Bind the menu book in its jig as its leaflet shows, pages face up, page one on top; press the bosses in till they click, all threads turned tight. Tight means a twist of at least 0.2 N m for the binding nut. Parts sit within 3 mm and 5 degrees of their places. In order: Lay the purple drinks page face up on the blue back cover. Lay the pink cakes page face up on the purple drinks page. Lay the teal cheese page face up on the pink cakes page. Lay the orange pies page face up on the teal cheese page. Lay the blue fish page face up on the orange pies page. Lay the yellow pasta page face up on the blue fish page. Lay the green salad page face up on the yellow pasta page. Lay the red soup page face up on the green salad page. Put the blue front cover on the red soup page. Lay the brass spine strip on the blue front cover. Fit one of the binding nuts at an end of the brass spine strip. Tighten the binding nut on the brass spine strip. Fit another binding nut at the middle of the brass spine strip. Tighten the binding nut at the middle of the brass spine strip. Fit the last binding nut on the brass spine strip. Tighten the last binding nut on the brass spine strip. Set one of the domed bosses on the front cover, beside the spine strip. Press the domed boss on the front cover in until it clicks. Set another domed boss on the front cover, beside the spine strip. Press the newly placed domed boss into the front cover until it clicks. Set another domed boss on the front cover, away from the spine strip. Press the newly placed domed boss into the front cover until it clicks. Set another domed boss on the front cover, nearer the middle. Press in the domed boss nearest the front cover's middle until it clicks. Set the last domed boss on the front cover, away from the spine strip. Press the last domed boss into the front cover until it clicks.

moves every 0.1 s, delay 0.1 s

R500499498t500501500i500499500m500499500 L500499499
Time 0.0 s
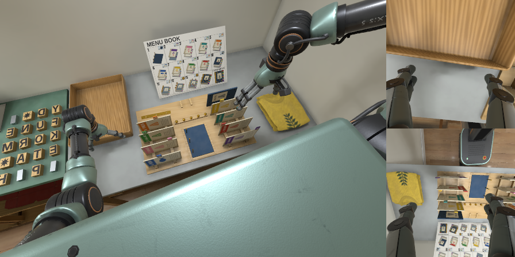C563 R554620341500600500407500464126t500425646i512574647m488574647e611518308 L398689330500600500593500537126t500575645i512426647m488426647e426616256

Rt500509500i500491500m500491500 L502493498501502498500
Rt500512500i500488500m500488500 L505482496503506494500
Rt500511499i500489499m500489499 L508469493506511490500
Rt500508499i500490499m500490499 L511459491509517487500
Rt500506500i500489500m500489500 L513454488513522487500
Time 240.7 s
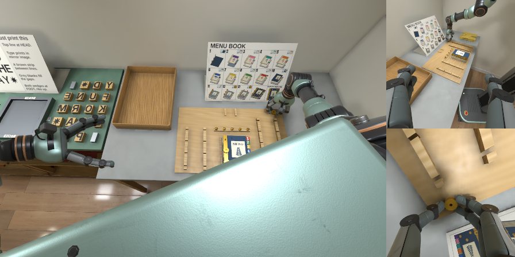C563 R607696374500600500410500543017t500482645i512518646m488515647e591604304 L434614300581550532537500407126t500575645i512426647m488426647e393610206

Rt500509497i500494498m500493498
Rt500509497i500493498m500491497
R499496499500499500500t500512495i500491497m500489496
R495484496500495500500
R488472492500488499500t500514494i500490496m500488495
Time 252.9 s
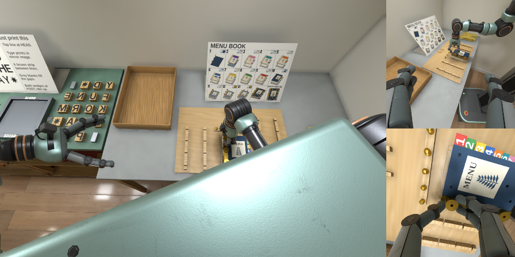C563 R537684332500600500525500403018t500482646i512517647m488517647e569625259 L434614300581550532537500407126t500575645i512426647m488426647e394610207

R501499500500512500500t500523489i500482493m500482493
R501499499500523500500i500484493m500482492
R501499499500538500500t500522489i500483493m500481492
R501499499500550500500i500485494
R501498499500555500500
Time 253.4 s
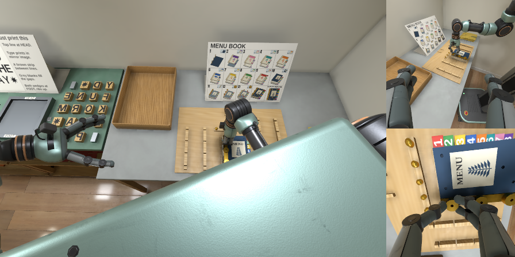C563 R537684332500600500472500404013t500485645i512514646m488516646e569625259 L434614300581550532537500407126t500575645i512426647m488426647e393610207

R501498499500556500500
R501499499500557500500
R501499498500556500500
R501498498500556500500
R501498499500557500500
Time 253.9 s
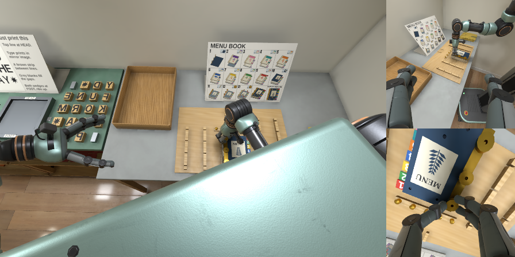C563 R537684331500600500403500476013t500485644i512514646m488516646e570625259 L434614300581550532537500407126t500575645i512426647m488426647e394610207

R501499499500557500500
R500498498501558500500
R500498499501557500500
R500499499500557500500
R500498499500557500500
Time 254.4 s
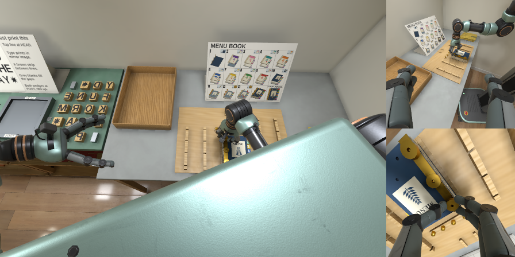C563 R537684331500600500431500573013t500485644i512515646m488516646e569625258 L434614300581550532537500407126t500575645i512426647m488426647e394610207

R500498499500557500500
R500499499500556500500
R500498500500557500500
R500498500500558500500
R500499500500557500500
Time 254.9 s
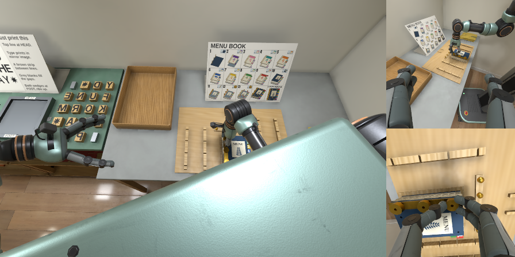C563 R536684331500600500528500596013t500485644i512514646m488516646e569625258 L434614300581550532537500407126t500575645i512426647m488426647e394610207

R501499500500558500500
R501498500500556500500
R501498500500557500500
R501499500500557500500
R501499500500558500500
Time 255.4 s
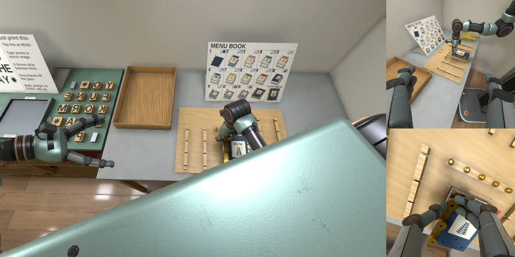C563 R536684331500600500597500523013t500485645i512514646m488516646e568625258 L434614300581550532537500407126t500575645i512426647m488426647e394610207

R501498500500558500500
R501499500500558500500
R501499500500556500500
R502498499500556500500
R501498499500541500500
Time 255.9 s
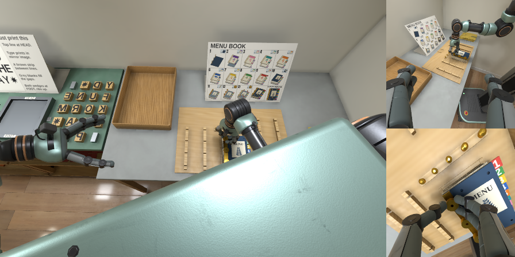C563 R536684332500600500568500427013t500485645i512514646m488516646e569625259 L434614300581550532537500407126t500575645i512426647m488426647e394610207

R501499499500518500500
hold
hold
hold
hold
R500498499500499500500t500514494i500490496m500487495
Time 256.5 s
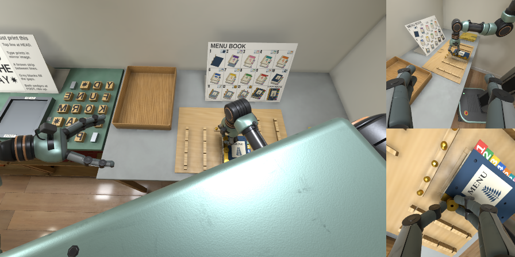C563 R536684332500600500555500417013t500485645i512514646m488516646e569625259 L434614300581550532537500407126t500575645i512426647m488426647e394610207

R500498499500498500500t500503499i500498499m500497499
R500497499501492500500t500499500i500501500m500501500
R500496499501483500500t500498500i500502500m500502500
R500495499500466500500t500497500i500503500m500503500
R500495499499452500500
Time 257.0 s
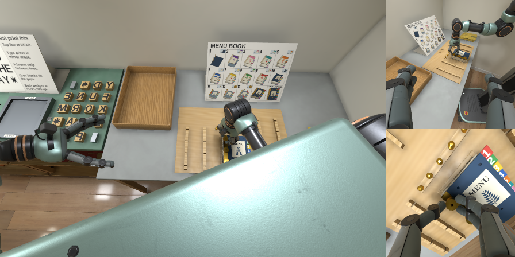C563 R536683332500600500577500436020t500482645i512518646m488519647e568625259 L434614300581550532537500407126t500575645i512426647m488426647e394610207

R500496498500445500500
R501497498500442501500t500499500i500501500
R501498497500441500500t500498500i500501500
R501498498500442500500i500502500
R501499498500443500500
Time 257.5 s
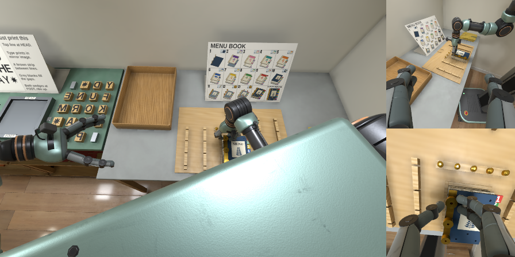C563 R536682331500600499594500534024t500479645i512520646m488520647e568625259 L434614300581550532537500407126t500575645i512426647m488426647e394610207

R502499499500443501500
R502499499500442501500
R501499499500443500500
R501499499501442500500
R501499499500443501500
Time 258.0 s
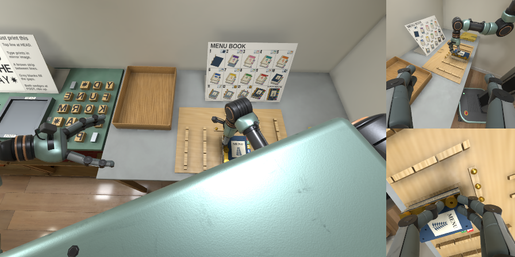C563 R537682331500600500516500599025t500479645i512521646m488520647e569625258 L434614300581550532537500407126t500575645i512426647m488426647e394610207

R502500499500442500500
R502500500500443500500
R502499500500443500500
R502499500500443501500
R501499500500442501500
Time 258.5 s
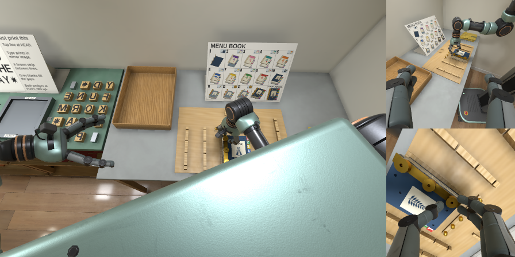C563 R537682331499600499421500562025t500479645i512521646m488520647e570625259 L434614300581550532537500407126t500575645i512426647m488426647e394610207

R501499500501442500500
R501499501501441500500
R501500501500441500500
R500500501500443500500
R500499500500443500500
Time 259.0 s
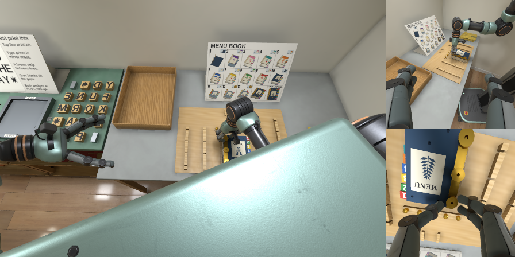C563 R537682332500600499408499460025t500479645i512521646m488520647e570625260 L434614300581550532537500407126t500575645i512426647m488426647e394610207

R500499500500443500500
R500501500500442500500
R499503500501442500500
R499504499501442501500
R499504498500444501500
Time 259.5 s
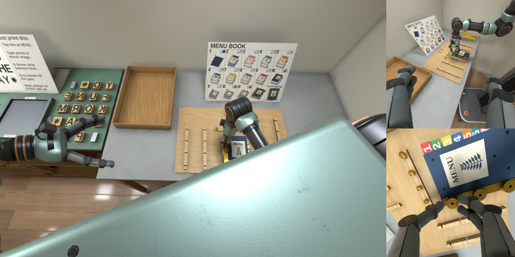C563 R537683332500600500491500400025t500479645i512521646m488520647e569625260 L434614300581550532537500407126t500575645i512426647m488426647e394610207

R500503499500460500500
R500501500500483500500
R500499499500496500500
R501499499
Rt500501500i500499500m500498500
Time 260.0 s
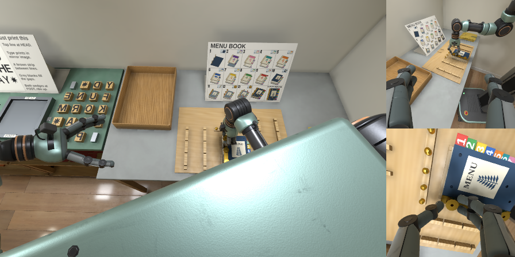C563 R537684332500600499527499404025t500479645i512521646m488520647e569625260 L434614300581550532537500407126t500575645i512426647m488426647e394610207

Rt500504500i500496500m500495500
Rm500495500
R500500500t500504500i500496500m500495500
R500500500500501500500t500502500i500496500m500500499
Ri500499500m500497499
R501500500500502500500t500510496i500493497m500490496
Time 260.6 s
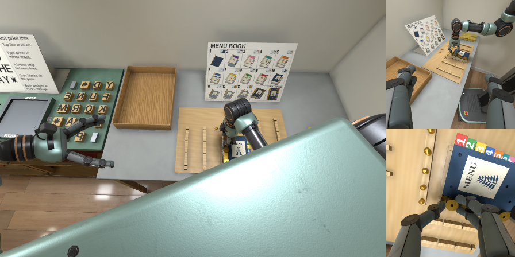C563 R537684332500600499526499403018t500482645i512517647m488517647e569625260 L434614301581550532537500407126t500575645i512426647m488426647e394610207

R501499500500509500500t500516493i500488495m500485495
R501499500501519500500
R501499499501534500500i500489496
R501499499500548500500t500515494i500488496m500485495
R502499499500554500500t500517492i500487495m500484494
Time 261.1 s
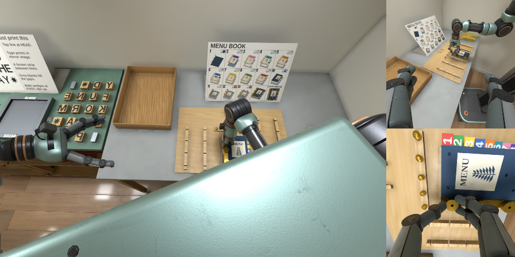C563 R537684332500600500487500401014t500484645i512516646m488515646e569625259 L434614301581550532537500407126t500575645i512426647m488426647e394610207

R502499499500555500500t500518492i500486495
R501499499500557500500t500520490i500485494m500482492
R501499499500557500500
R501499499500557500500i500485494
R501499499500556500500t500520490
